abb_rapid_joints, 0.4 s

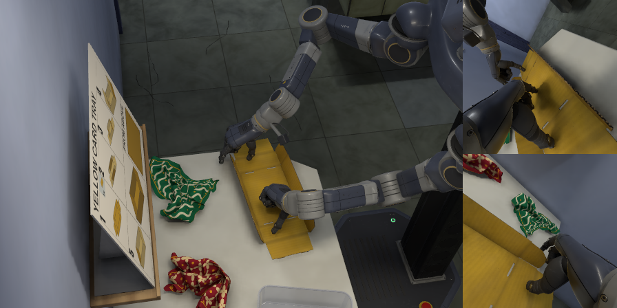R joints 44 71 -103 96 28 -54 67, 558 -135 23, 15 2 -99, 98 12 15, 48, tips 15 4 124, 15 90 125, 6 43 74, -10 40 66, -21 39 60. L joints -49 32 60 95 13 -99 -103, 487 59 11, 37 -1 -93, 0 100 -1, 72, tips 11 12 122, 15 -106 124, 6 -44 75, -10 -40 67, -22 -39 60. Torso joints 530. Base. Camera 765 977 1484, -11 -61 -79, -99 16 1
T_ROB_R: MoveAbsJ [44.2,70.9,-103.2,96.1,27.7,-54.3,66.6], vmax, fine, tool0;
T_ROB_R: g_MoveTo 48.2;
T_ROB_R: Set_thumb [15.1,3.6,124.4];
T_ROB_R: Set_index [15.3,90.3,125.2];
T_ROB_R: Set_middle [6.3,43.3,73.8];
T_ROB_R: Set_ring [-9.6,40.0,65.9];
T_ROB_R: Set_little [-21.3,39.2,59.6];
T_ROB_L: MoveAbsJ [-49.3,32.0,60.1,94.6,13.3,-98.6,-103.4], vmax, fine, tool0;
T_ROB_L: g_MoveTo 71.8;
T_ROB_L: Set_thumb [11.0,12.2,121.8];
T_ROB_L: Set_index [15.1,-105.6,123.7];
T_ROB_L: Set_middle [5.9,-43.7,74.7];
T_ROB_L: Set_ring [-9.8,-39.6,66.7];
T_ROB_L: Set_little [-21.6,-38.6,59.8];
Set_torso [530.2];
Set_base [0.0,0.0,0.0];

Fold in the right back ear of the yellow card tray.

T_ROB_R: MoveAbsJ [52.0,66.5,-107.9,105.5,15.1,-56.0,71.6], vmax, fine, tool0;
T_ROB_R: g_MoveTo 49.4;
T_ROB_R: Set_thumb [14.7,1.8,124.5];
T_ROB_R: Set_middle [6.3,43.3,73.9];
T_ROB_R: Set_ring [-9.7,39.8,66.4];
T_ROB_R: Set_little [-21.0,39.2,59.0];
T_ROB_L: MoveAbsJ [-49.3,31.3,60.0,92.0,11.5,-96.5,-103.5], vmax, fine, tool0;
T_ROB_L: g_MoveTo 56.8;
T_ROB_L: Set_thumb [20.1,7.6,123.6];
T_ROB_L: Set_index [20.2,-91.6,127.7];
T_ROB_L: Set_middle [6.0,-43.3,74.8];
T_ROB_L: Set_ring [-9.8,-39.7,66.8];
T_ROB_L: Set_little [-21.3,-38.3,60.4];
Set_torso [528.4];
Set_base [-0.1,0.0,0.0];
